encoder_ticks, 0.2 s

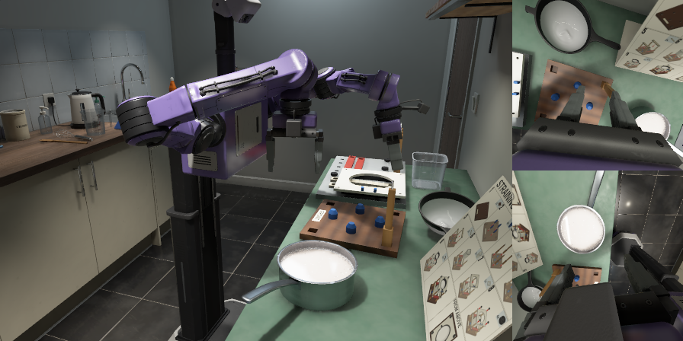R joints 154 72 50 113 67 131 -118, 410 -346 303, 0 0 -100, -96 -29 0, 94. L joints 112 -6 75 50 -43 -100 -88, 609 -67 251, 25 0 -97, 13 -99 3, 46. Torso joints 765. Base. Camera 684 -1131 578, -40 86 -32, 91 42 -2
3800,2870,2614,3328,2805,3534,711,94,3323,1976,2899,2612,1559,909,1050,46,765,0,0,2048

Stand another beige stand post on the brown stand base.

3801,2871,2613,3328,2804,3536,709,94,3358,2133,2885,2777,1576,912,1165,46,765,0,0,2048
